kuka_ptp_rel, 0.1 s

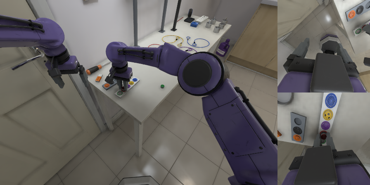R joints 115 -12 43 53 -14 -84 89, 583 43 37, 3 -1 -100, -35 -94 0, 20. L joints 156 8 7 95 9 -73 29, 521 244 139, 0 0 -100, 0 -100 0, 94. Torso joints 614. Camera 127 -5 526, 64 -5 -77, -7 -100 0

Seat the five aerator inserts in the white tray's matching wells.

R: PTP_REL {A1 -0.24, A2 -0.09, A3 -0.06, A4 -0.29, A5 -0.02, A6 -0.01, A7 -0.09}
R: GRIP(13.8)
